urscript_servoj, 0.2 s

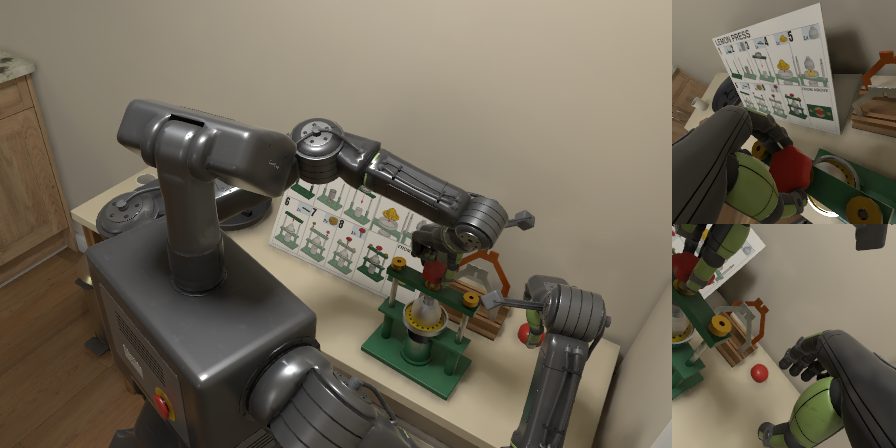R joints 38 35 -2 116 57 -96 -6, 498 -252 275, 21 5 -98, 80 56 20, 62, tips 15 8 124, 21 85 125, 4 85 125, -13 86 122, -28 88 109. L joints 105 -12 -101 67 86 -112 138, 485 -58 260, 0 0 -100, -41 -91 0, 46, tips 15 -16 124, 24 -77 125, 6 -77 125, -10 -40 62, -21 -39 55. Torso joints 466. Base. Camera -222 -473 977, 56 55 -62, 73 -68 7
servoj([0.6717, 0.6171, -0.0427, 2.0218, 1.0004, -1.6797, -0.1103]) # right
rq_move(91) # right
set_thumb([0.015, 0.008, 0.124]) # right
set_index([0.021, 0.085, 0.125]) # right
set_middle([0.004, 0.085, 0.125]) # right
set_ring([-0.013, 0.086, 0.122]) # right
set_little([-0.028, 0.088, 0.109]) # right
servoj([1.8399, -0.2047, -1.7542, 1.1611, 1.4959, -1.9624, 2.4112]) # left
rq_move(133) # left
set_thumb([0.015, -0.016, 0.124]) # left
set_index([0.024, -0.077, 0.125]) # left
set_middle([0.006, -0.077, 0.125]) # left
set_ring([-0.010, -0.040, 0.062]) # left
set_little([-0.021, -0.039, 0.055]) # left
set_torso([0.466])
set_base([0.000, 0.000, 0.0000])

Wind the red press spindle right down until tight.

servoj([0.6698, 0.6163, -0.0435, 2.0220, 0.9988, -1.6781, -0.1109]) # right
rq_move(90) # right
set_ring([-0.013, 0.085, 0.122]) # right
servoj([1.8450, -0.0609, -1.7187, 1.4470, 1.3223, -1.8004, 2.1167]) # left
rq_move(172) # left
set_thumb([0.016, -0.035, 0.121]) # left
set_index([0.023, -0.068, 0.124]) # left
set_middle([0.006, -0.068, 0.123]) # left
set_ring([-0.010, -0.040, 0.059]) # left
set_little([-0.020, -0.039, 0.054]) # left
set_torso([0.467])
set_base([0.000, 0.000, 0.0003])
